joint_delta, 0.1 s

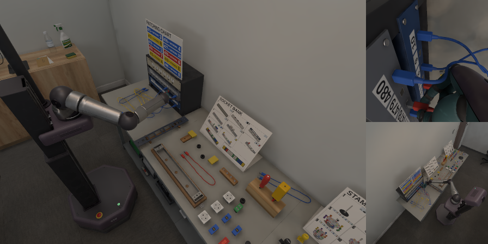R joints 46 105 80 72 125 -34 -55, 718 88 932, 57 82 4, -4 8 -100, 2, tips 14 33 124, 17 56 126, 6 45 64, -10 43 57, -22 41 52. Torso joints 801. Base. Camera 108 -998 1842, 41 58 -70, 83 -56 2

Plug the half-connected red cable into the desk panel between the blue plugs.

R496501503493501497497498t503508498i501491497m500500500r500500500l500500500 B500500500
